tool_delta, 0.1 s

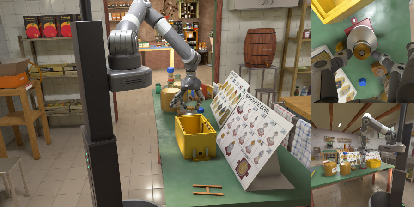R 187 485 1361, 0 100 1, -91 0 41, 48, tips 0 -37 176, 30 110 168, 0 34 178, -30 109 169. Base. Camera 629, -1 32 95, 100 4 0

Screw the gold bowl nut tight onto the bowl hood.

R500500500500500500501t500500500i500513490m500501500r500510493 B500500500
